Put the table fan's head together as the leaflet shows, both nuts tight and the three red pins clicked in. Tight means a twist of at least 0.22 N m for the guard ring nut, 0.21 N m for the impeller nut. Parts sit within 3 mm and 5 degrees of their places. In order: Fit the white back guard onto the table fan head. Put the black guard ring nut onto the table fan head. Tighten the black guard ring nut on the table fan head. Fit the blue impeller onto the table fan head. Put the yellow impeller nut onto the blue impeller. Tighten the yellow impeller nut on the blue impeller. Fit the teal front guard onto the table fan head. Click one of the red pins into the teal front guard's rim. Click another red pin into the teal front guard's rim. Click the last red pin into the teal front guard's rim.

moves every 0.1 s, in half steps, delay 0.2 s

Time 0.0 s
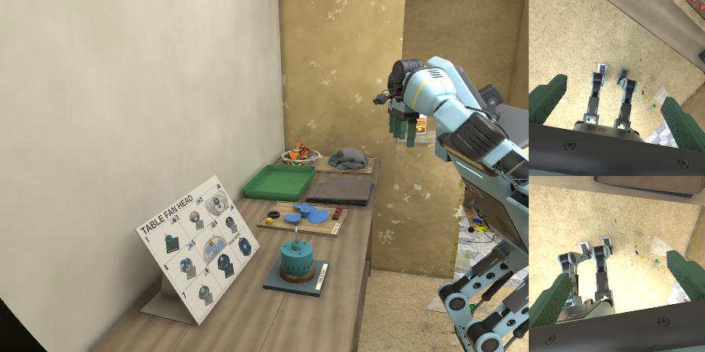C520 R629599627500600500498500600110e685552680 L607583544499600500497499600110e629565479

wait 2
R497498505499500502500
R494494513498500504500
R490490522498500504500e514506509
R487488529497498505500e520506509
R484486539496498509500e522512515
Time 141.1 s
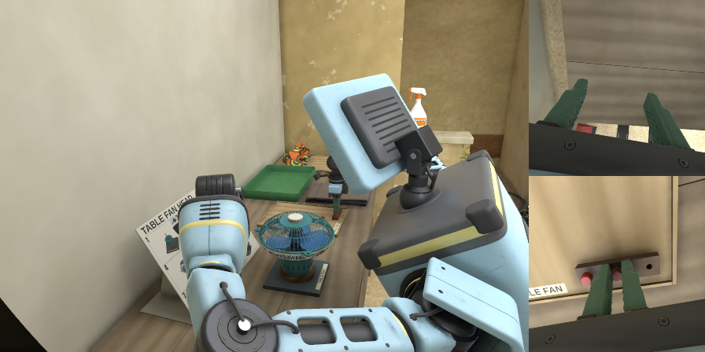C520 R565669600500600500533500594012e633609565 L475621414500600500544500590066e486591342

hold
R498470499
R494442495e496482498
R479432484e485474500
R462438469
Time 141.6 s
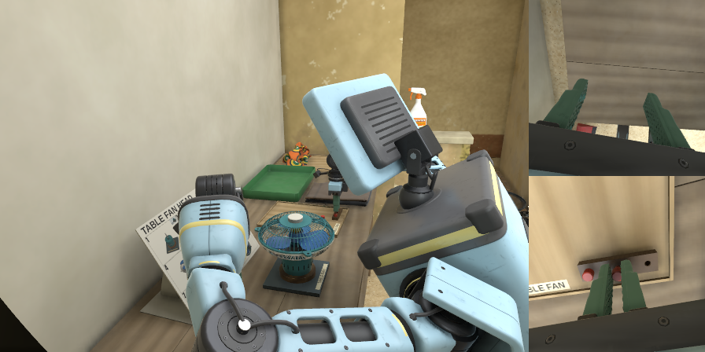C520 R564663600500600500533501594012e633607565 L475621414500600500544500590066e486590342

R442450453
R426460441
R422466435
R421468432
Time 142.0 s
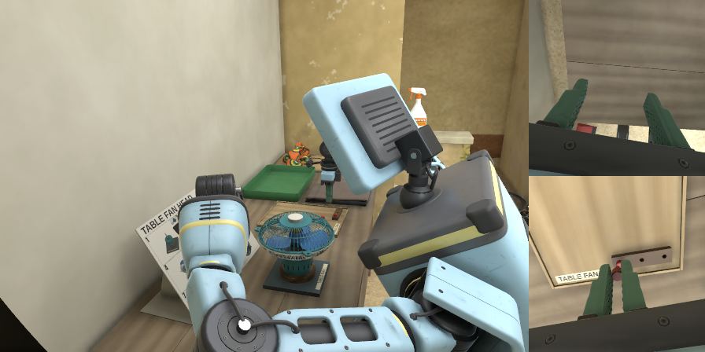C520 R552652590500600500533500594012e624602565 L475621414500600500544500590066e486590342

R425468430e437468493
R427468429e436470490
R428466427e435476488
R429468425500498500500e435474483
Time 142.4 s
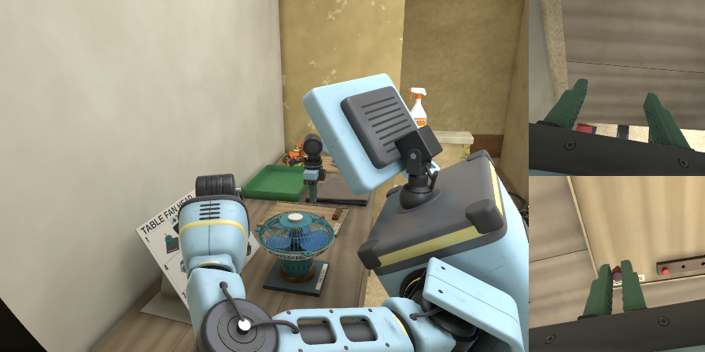C520 R534644575500600500533500594012e610596564 L475621414500600500544500590066e486591342

R432466424e431472479
R435464421e434474476
R436466419e434474471
R436468419e432474466
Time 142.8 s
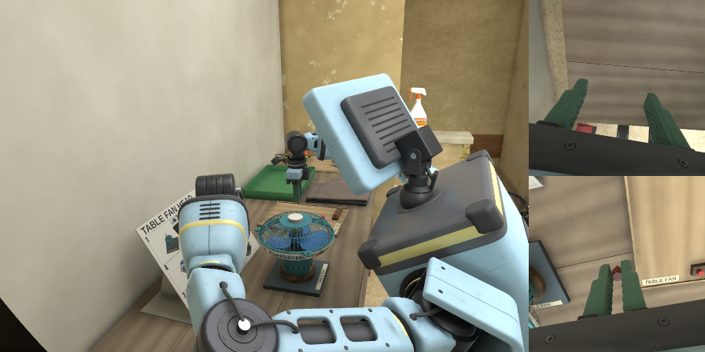C520 R519637559500600500532500595012e595590560 L475621414500600500544500590066e486590342

R439468419e434476462
R442466416e433476458
R445466415e433476454
R446468413e438476449
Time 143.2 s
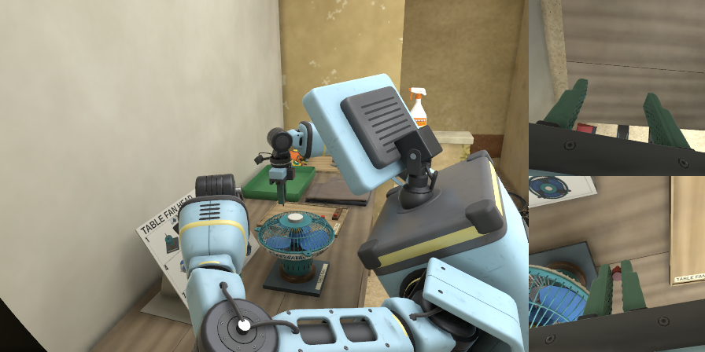C520 R505630541500600500532500595012e580585552 L475621414500600500544500590066e486591342

R446472411
R449478410
R455494417
R463512432
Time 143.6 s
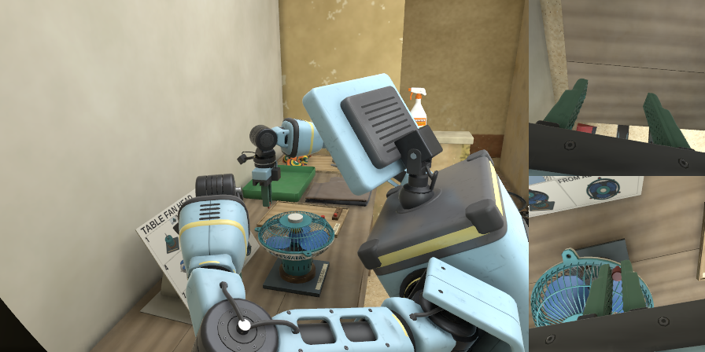C520 R493623521500600499532501595012e567581540 L475621414500600500544500590066e486591342

R475530455
R487538476e487506490
R497526492500500500500e496504498
hold
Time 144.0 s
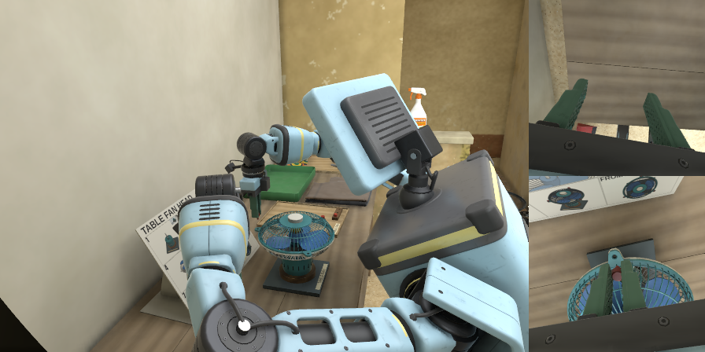C520 R487629510500600500532500595012e560582534 L475621414500600500544500590066e486591342

R500500500
hold
R500502500
R500504500
R499508502
